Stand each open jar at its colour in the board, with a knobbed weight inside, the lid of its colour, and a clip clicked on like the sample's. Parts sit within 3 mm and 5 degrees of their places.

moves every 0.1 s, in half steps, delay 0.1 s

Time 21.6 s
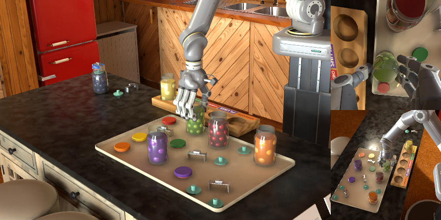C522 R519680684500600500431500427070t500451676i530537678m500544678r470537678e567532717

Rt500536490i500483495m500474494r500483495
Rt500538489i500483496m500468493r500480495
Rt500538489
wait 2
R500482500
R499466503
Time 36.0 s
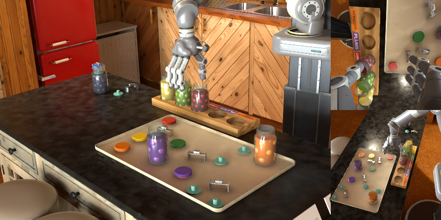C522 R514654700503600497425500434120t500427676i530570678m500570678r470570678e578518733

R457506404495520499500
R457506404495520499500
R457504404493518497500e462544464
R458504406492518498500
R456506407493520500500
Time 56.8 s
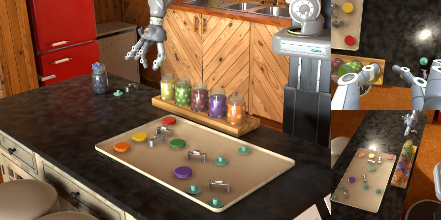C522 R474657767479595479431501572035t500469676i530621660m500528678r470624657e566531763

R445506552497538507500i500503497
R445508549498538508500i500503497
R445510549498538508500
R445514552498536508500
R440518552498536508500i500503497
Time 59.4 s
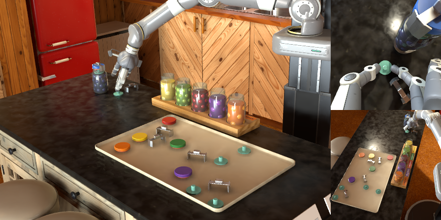C522 R434693803458591496492500600026t500474676i530619662m500523678r470625657e543583771

R500510500t500505500m500495500
Rt500502500m500495500
Rt500499500
Rt500499500m500496500
Rm500496500
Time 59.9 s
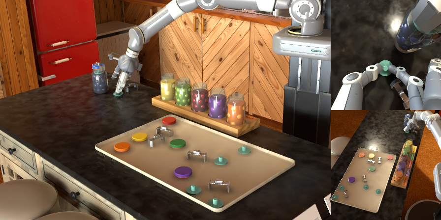C522 R434696803458591497492500600014t500478676i530619662m500515678r470625657e542586771

Rm500496501
Rt500503499m500498499r500499501
Rt500504498i500503497m500497498r500495505
Rt500506499i500501499m500496498r500493506
Rt500505499i500499500r500493506
hold
Ri500501499r500495504
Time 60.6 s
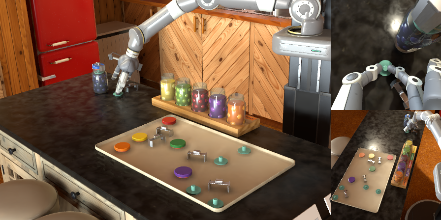C522 R434696803458591497492500600013t500478676i530616664m500514678r470619662e542586771

hold
hold
hold
hold
R500486500
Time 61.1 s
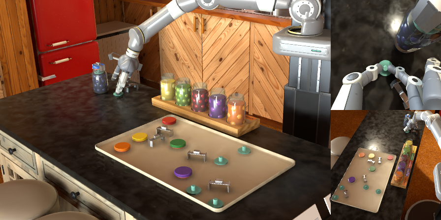C522 R434696803458591496492500600013t500478676i530612667m500514678r470614666e542586771

R502466499
R503434498i500504497
R507412496
R513406490500504500500
R521412485500508500500
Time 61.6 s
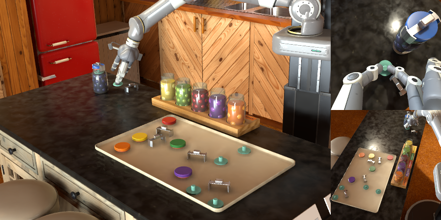C522 R435681802458590497493500600011t500480676i530614666m500513678r470614666e544575770

R529420478502512499500
R536428474501518497500
R543440470499522498500
R550450466500522500500
R559460458500524500500
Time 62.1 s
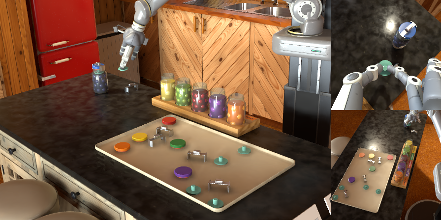C522 R445662796457590504509500600011t500480676i530614666m500513678r470614666e550551759

R566468451501526497500e539434437
R575478446501528497500e540440430
R580486443499528498500
R587494439499530498500
R589498438501532497500
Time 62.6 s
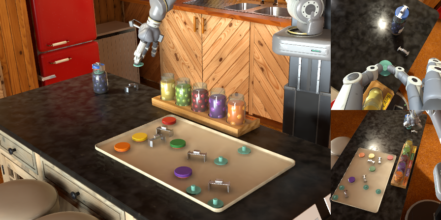C522 R465655782459590514534501594011t500480676i530614666m500513678r470614666e562532742

R587500439502532499500
R585500440502530499500
R584500441501524497500e549480422
R577500445501516497500e548482439
R555508463e531490458
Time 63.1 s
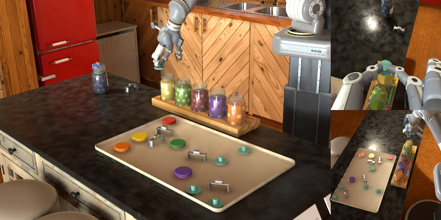C522 R489654766465590524557501582011t500480676i530614666m500513678r470614666e575524719

R532514479
R512512493501502497500
hold
hold
hold
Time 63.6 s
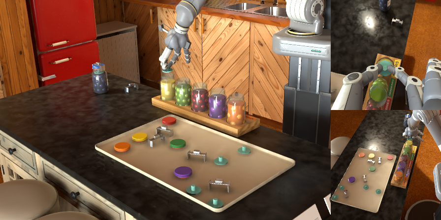C522 R495656762466591525559500581011t500480676i530614666m500513678r470614666e579523713

R500500500
hold
hold
R499504498
R497512499
R497516499
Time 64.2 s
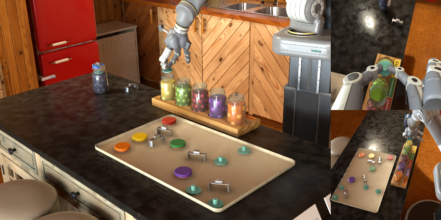C522 R495657762466591525559500581011t500480676i530614666m500513678r470614666e579523713

R500518500
R502518499
R500516500
R500514500
R500514500
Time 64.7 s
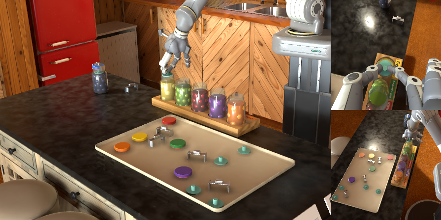C522 R494662762466591525559500581011t500480676i530614666m500513678r470614666e576525713

hold
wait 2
Rt500501500i500501499m500498499
Rt500499500i500501500m500499500
Rt500498500m500501500
Ri500501499m500501500
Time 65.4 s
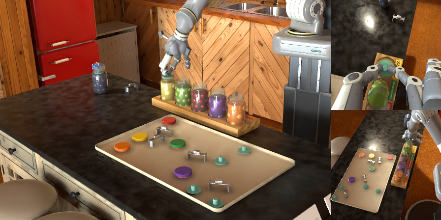C522 R494663762466591525559500581011t500481676i530614666m500514678r470614666e575526714

R500494500
R500478500i500498502
R500466500i500502499m500502500r500502498
R500466500t500501500i500506495r500506495
R500476500i500508493m500502500r500508493
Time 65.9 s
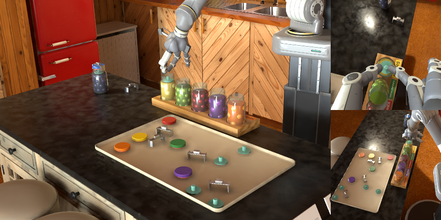C522 R494659762466591525559500581013t500479676i530614666m500515678r470614666e577524713

R500490500i500505496r500508493
Ri500505496m500501500r500506495
R500500500i500505496
Ri500505495
Ri500504496
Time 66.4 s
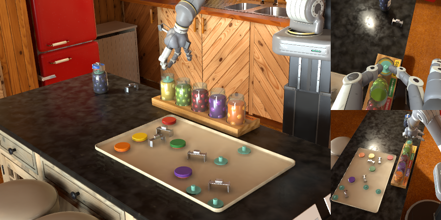C522 R494656762466591525559500581014t500480675i530621661m500518678r470624657e579523712

hold
Ri500503497
hold
R500504500t500504500i500504496m500495500
R501512502
R502520503m500495500
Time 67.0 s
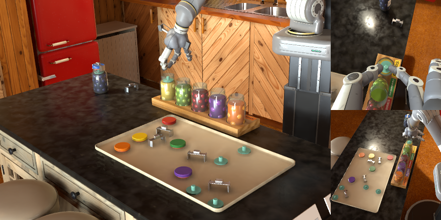C522 R494657762466591525559500581012t500481675i530619662m500516678r470624657e579523712

R502524503t500504501m500495500
R504526502t500504501m500495500
R504526502t500504500m500495500
R503524501t500506500m500496500
R501522502t500503499m500497499
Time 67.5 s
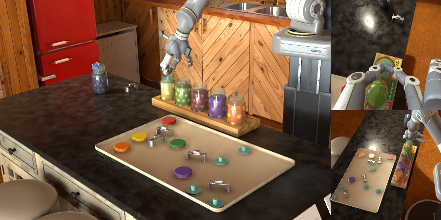C522 R495664762466591525559500581000t500487676i530619662m500509678r470624657e575525714

R501516502t500505498i500503497m500492497r500496503
R500506500i500498502m500493497r500493506
Rt500507497i500497502m500491496r500493506
R499506498t500509497i500495503m500488495r500492506
R498504497i500494504r500492506
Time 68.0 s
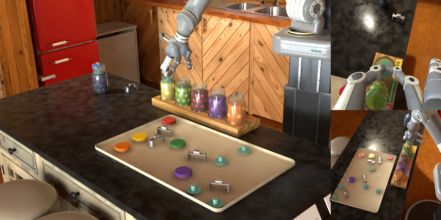C522 R495666763466591525559500581000t500488676i530616664m500507678r470618662e573527715

Rt500508497i500492505r500492506
R498504497i500492505r500492505
Ri500492505r500492505
R498500497i500492505r500492505
R498492497i500492505r500492505
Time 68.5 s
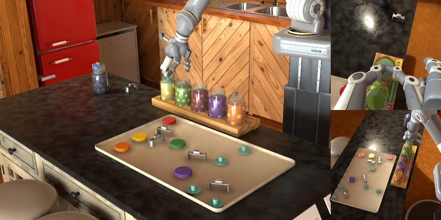C522 R495666762466591525559500581000t500489676i530605671m500508678r470606671e573527715

R499480498i500493504r500493504
R500466500t500505498m500491497
R503466501t500506498m500490496
R500474500t500507497m500489495r500498501
R498484501t500508496i500499500m500487494
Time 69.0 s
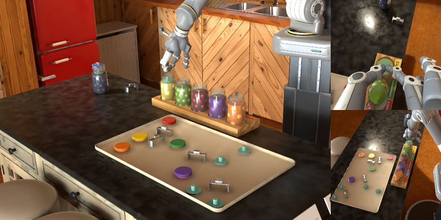C522 R495659762466591525559500581000t500489676i530598675m500508678r470599675e577524713

hold
Rt500508497i500499500r500499500
Rt500505498i500495502m500491496r500497501
Rt500502499i500501500m500496498r500500499
Ri500507497r500506497
Rt500502499i500511494m500496498r500510495
Ri500510494m500496498r500511494
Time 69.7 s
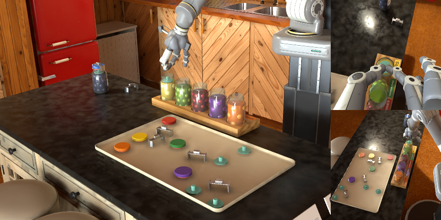C522 R495658762466591525559500581000t500488676i530599675m500508678r470599674e578524713

Ri500508495r500508495
R502494496t500500499i500506496m500499499r500506496
R506484490t500491500i500510493m500508500r500510494
R515480470500498500500t500482500i500514490m500518500r500513491
R531486442499494498500t500481500i500515489m500521500r500514489
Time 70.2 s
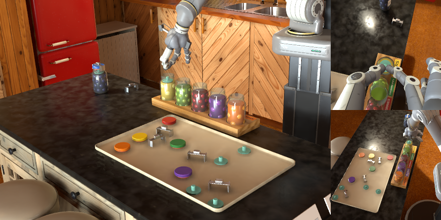C522 R495656760466591525559500581003t500485676i530612666m500511678r470614666e580523712

R544494421498488497500i500509493r500507494
R547500411498480497500i500505496m500508500r500505496
R548502413497474495500t500497500r500505496
R546502417495470491500i500501499r500504496
R543502419494466490500
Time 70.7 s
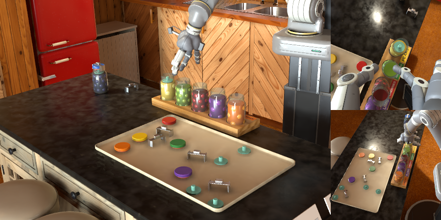C522 R507655738466592517544500590038t500469676i530625657m500529678r470623658e592517707

R540502423497464490500t500501500m500499500r500502498
R541502424497466490500r500504496e521482520
R541502420497466490500r500503497e518486519
R540502423498466489500r500504496
R540502423498466489500
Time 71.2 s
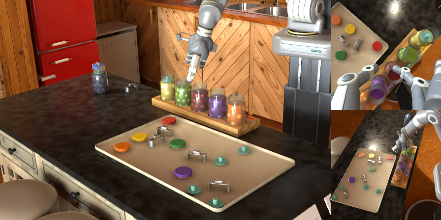C522 R519655716470595504512500599036t500469676i530625657m500529678r470621660e600512711

R540502423498466489500r500503497
R540502423500466488500
R540502423500466488500
R541504420500466488500
R539504421501464490500r500503497
